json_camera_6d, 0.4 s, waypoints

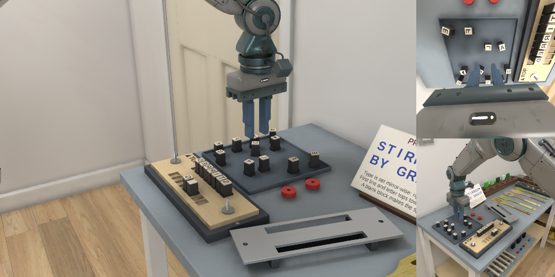R 97 -18 951, 4 92 39, -86 23 -46, 24. Base. Camera 440, -5 -92 -39
{"arm": {"position": [0.097, -0.018, 0.951], "rotation": [0.515, 0.316, -0.797, -0.856, 0.231, -0.462], "gripper": 0.024}, "base": [0.000, 0.000, 0.000]}

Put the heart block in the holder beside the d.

{"arm": {"position": [0.144, -0.031, 1.006], "rotation": [0.540, 0.311, -0.782, -0.841, 0.245, -0.483], "gripper": 0.024}, "base": [0.000, 0.000, 0.000]}
